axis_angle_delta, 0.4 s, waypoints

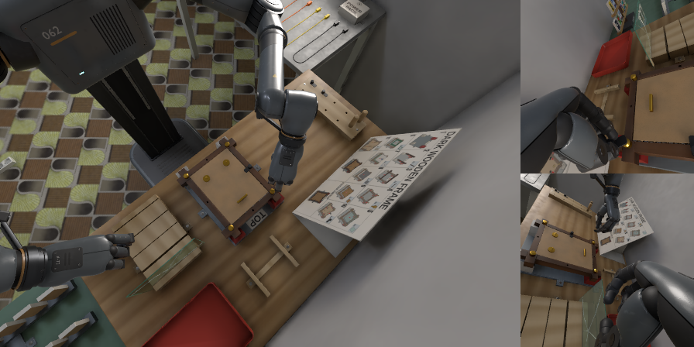R 541 -259 247, 1 1 -100, 49 87 1, 9, tips 17 28 108, 25 64 109, 6 44 75, -13 40 66. L 633 138 146, 1 2 -100, -58 82 1, 3, tips 16 -36 123, 24 -55 126, 6 -54 124, -14 -43 56. Base. Camera 751 -66 805, -22 26 -94, 68 73 4

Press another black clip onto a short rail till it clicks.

right rotation: 0.92 0.36 0.15 0.1; gripper: 0.9; thumb: 0.0 0.0 0.0; index: 0.0 0.0 0.0; middle: 0.0 0.0 0.0; ring: 0.0 0.0 0.0
left position: 1.6 -7.8 0.4; rotation: 0.01 0.00 -1.00 27.3; gripper: 0.0; thumb: 0.3 -1.8 -0.6; index: -0.1 1.3 -0.5; middle: 0.0 0.6 -0.3; ring: 0.0 0.0 0.0
base: 0.0 0.0 0.0
